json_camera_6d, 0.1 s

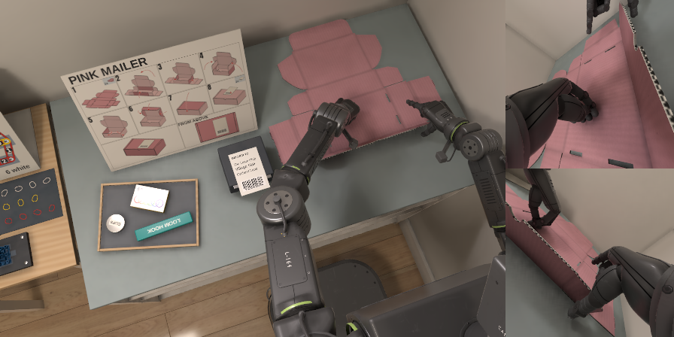R 450 -139 1135, -18 -2 98, -46 -88 -10, 61, tips 13 -10 103, 13 89 104, 5 36 62, -8 33 55, -18 32 50. L 259 -130 1172, 0 27 96, -66 72 -21, 0, tips 11 -51 98, 17 -33 99, 4 -35 99, -10 -39 100, -23 -44 92. Base. Camera 1888, 0 -30 -95
{"right": {"position": [0.450, -0.139, 1.135], "rotation": [-0.870, 0.469, -0.153, -0.458, -0.883, -0.102], "gripper": 0.061, "thumb": [0.013, -0.010, 0.103], "index": [0.013, 0.089, 0.104], "middle": [0.005, 0.036, 0.062], "ring": [-0.008, 0.033, 0.055], "little": [-0.018, 0.032, 0.050]}, "left": {"position": [0.259, -0.130, 1.172], "rotation": [0.748, 0.639, -0.178, -0.663, 0.719, -0.208], "gripper": 0.000, "thumb": [0.011, -0.051, 0.098], "index": [0.017, -0.033, 0.099], "middle": [0.004, -0.035, 0.099], "ring": [-0.010, -0.039, 0.100], "little": [-0.023, -0.044, 0.092]}, "base": [0.000, 0.000, 0.000]}

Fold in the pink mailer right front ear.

{"right": {"position": [0.462, -0.166, 1.142], "rotation": [-0.873, 0.465, -0.148, -0.457, -0.885, -0.083], "gripper": 0.061, "thumb": [0.014, -0.011, 0.103], "index": [0.013, 0.089, 0.104], "middle": [0.005, 0.037, 0.063], "ring": [-0.008, 0.034, 0.056], "little": [-0.018, 0.032, 0.050]}, "left": {"position": [0.257, -0.123, 1.182], "rotation": [0.750, 0.634, -0.189, -0.661, 0.718, -0.216], "gripper": 0.000, "thumb": [0.009, -0.042, 0.102], "index": [0.021, -0.040, 0.102], "middle": [0.002, -0.042, 0.104], "ring": [-0.010, -0.042, 0.102], "little": [-0.023, -0.044, 0.092]}, "base": [0.000, 0.000, 0.000]}
